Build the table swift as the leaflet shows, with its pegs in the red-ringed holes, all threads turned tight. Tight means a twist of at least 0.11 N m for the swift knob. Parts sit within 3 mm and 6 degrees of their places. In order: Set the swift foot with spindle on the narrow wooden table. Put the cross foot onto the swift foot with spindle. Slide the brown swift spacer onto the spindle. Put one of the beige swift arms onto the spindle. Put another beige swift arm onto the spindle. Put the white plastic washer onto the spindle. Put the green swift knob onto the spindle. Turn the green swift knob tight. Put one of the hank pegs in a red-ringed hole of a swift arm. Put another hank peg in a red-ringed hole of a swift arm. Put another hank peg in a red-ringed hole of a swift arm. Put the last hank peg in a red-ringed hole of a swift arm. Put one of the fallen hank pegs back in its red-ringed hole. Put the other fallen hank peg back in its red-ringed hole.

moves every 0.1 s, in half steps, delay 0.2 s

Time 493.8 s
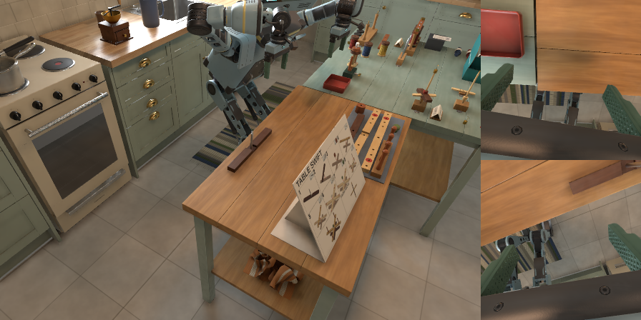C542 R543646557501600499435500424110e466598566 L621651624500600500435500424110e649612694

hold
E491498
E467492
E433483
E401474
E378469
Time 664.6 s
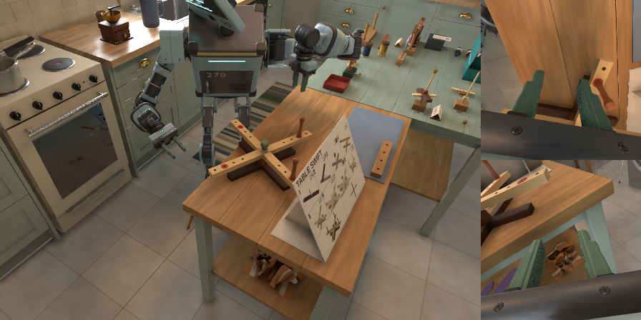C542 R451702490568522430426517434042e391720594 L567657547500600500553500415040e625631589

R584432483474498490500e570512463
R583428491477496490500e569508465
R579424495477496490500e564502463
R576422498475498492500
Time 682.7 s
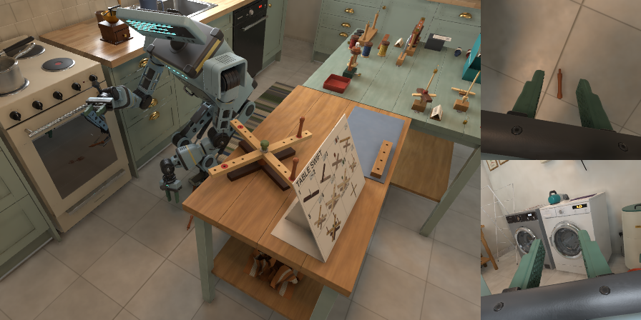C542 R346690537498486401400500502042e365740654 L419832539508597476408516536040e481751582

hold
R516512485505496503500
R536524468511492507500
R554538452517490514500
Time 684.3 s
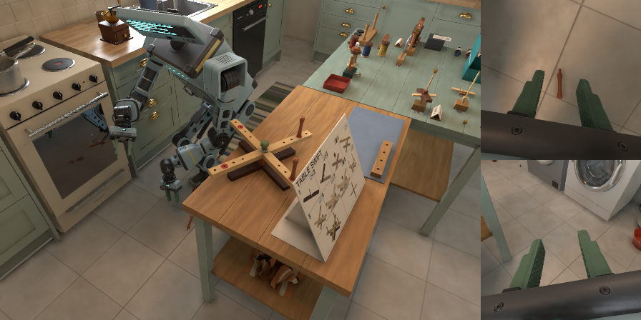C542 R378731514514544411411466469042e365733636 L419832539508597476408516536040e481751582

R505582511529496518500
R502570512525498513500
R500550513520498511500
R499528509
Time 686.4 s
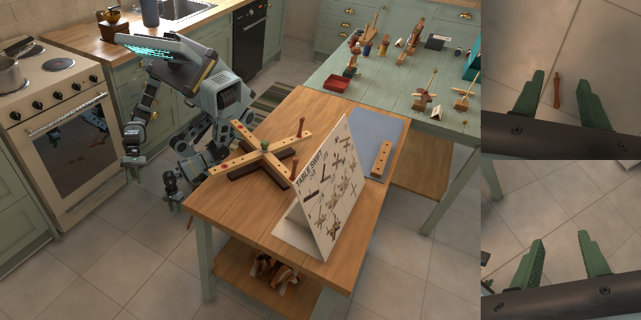C542 R380779517508569428419463455042e367761631 L419856539508597476408516536040e481776581

R500518500e496542493 L498520499498500501500e507540502
R500504500498500501500e496522495 L499506498e505520503
hold
hold
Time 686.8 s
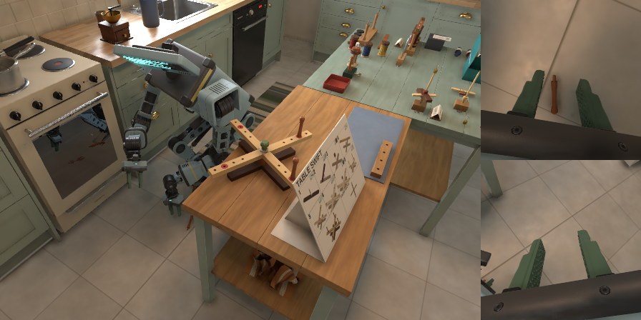C542 R380784517508569428419463455042e366770630 L419862539508597476408517535040e482784582

L500502500
hold
R500504500 L500502500
R500512500e501512498 L500512500e502510499
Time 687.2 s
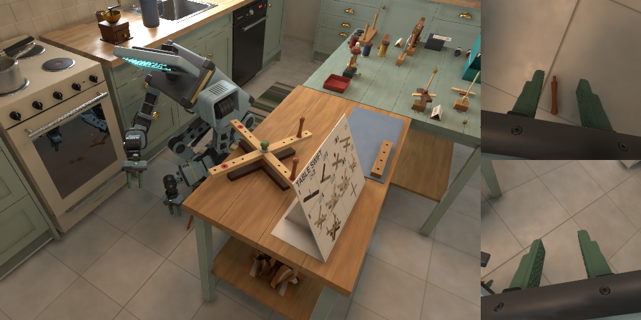C542 R380784517508568427419462456042e366770630 L419862539508597475408517535040e482784582

R500528500e501530498 L501528502e502526499
R500542500502500499500e499546496 L502542501e502540499
R500550500e499552496 L500550500e499544498
R499550498e499552498 L500550500e500544494
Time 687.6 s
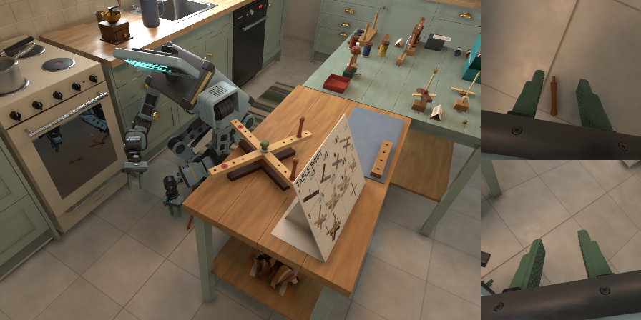C542 R380788517508569428419462455042e366775630 L419866539508597476408517536040e482788582

R500546500e498548499 L500544500e503542489
R500538500e498544499 L500538500e505540488
R500534500e498542499 L499536498e505538488
R499534498e498540499 L498536499e504536486
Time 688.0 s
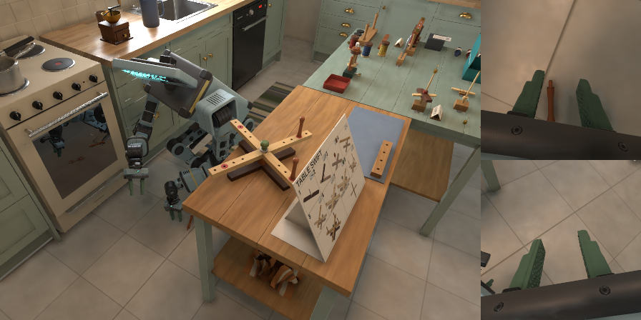C542 R380799517508569428419463455042e366786629 L419876539508597475408517535040e482798580

R500536500e498538501 L498536499e503534489
R500536500498500501500e501536502 L499538498e500530494
R500534500e501532504 L499534498e499528498
R501524502e501524502 L500524500e502520499
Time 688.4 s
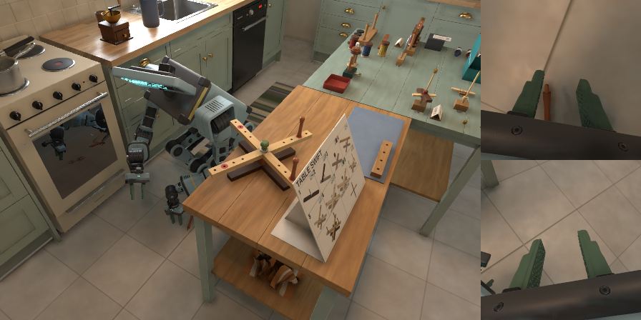C542 R380807517508569428419462455042e366794629 L419885539508597475408517535040e482805577

R501510502
R500502500
hold
L500502500
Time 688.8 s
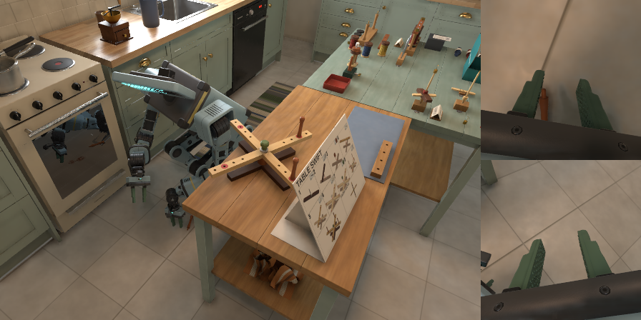C542 R380811517508568427419462456042e366798630 L419889539508597475408517535040e482808577

hold
hold
Le509500483
Le512502471
L501500502501500502500e514500471
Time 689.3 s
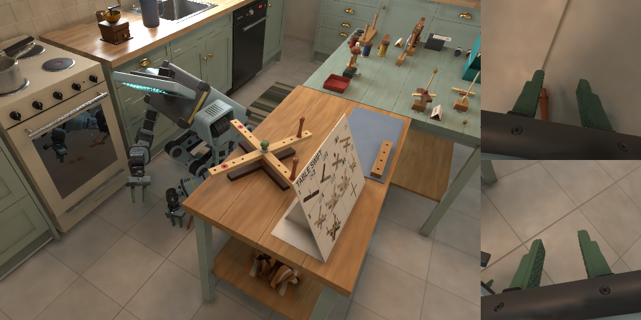C542 R380811517508568427419462456042e366798630 L419889539508597476408517535040e483808576

L508506514505496503500e518498490
L521514529509490503500e521498508
L533520546515484508500
L541524559517480509500e544494520
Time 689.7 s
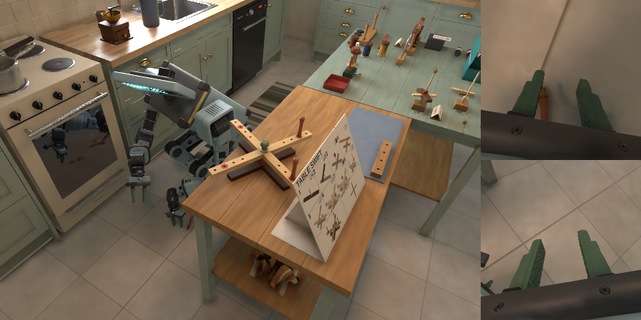C542 R380811517508568427419462456042e366798630 L420890541507597478407515534040e486808573

L545526564519480509500e549492510
L544524562519480509500e546492513
L537520552517484509500e538492509
L526516536512488507500e526494504
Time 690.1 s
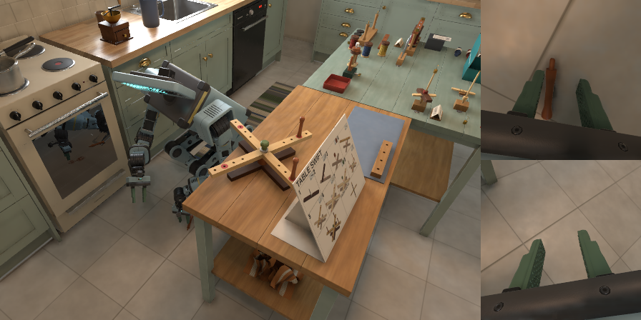C542 R380811517508568427419462456042e366798630 L429895554503600492402505521040e496806577

L512508519507494502500
hold
hold
L498524501
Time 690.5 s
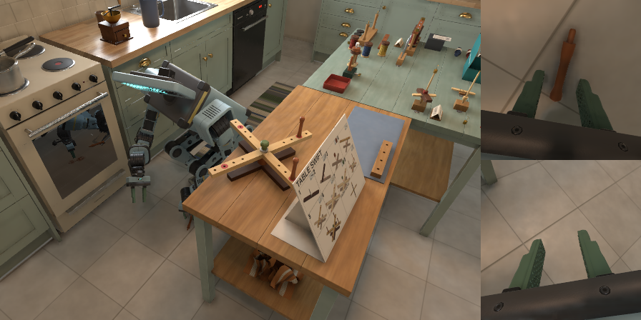C542 R380811517508568427419462456042e366798630 L433897560500600500401500514040e500806578

L497546503
L495548504
L497540503
L498534499500502500500
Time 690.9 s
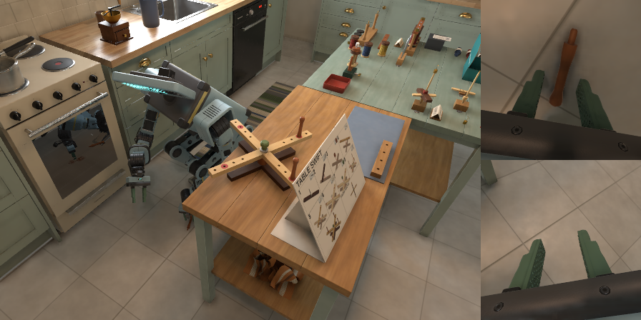C542 R380811517508568427419462456042e366798630 L433904561500600500401500514040e495807577

L500530500
L500518500
hold
L502504499500500500470
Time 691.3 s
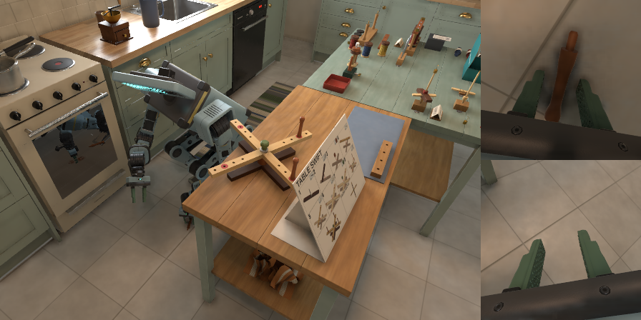C542 R380811517508568427419462456042e366798630 L432910561500600500401500515040e491807576

hold
hold
hold
hold
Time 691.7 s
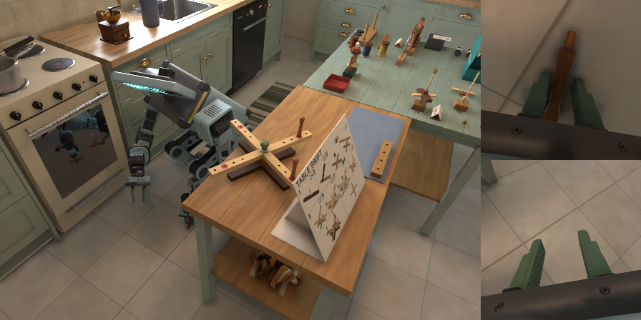C542 R380811517508568427419462456042e366798630 L432910561499600500401499515014e491807576

hold
L504504501499500498497
L504504501499500498497
L506504500499500498497
L506504500499500498497
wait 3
L503480495
L498452488
L488424481501498502497e534494496
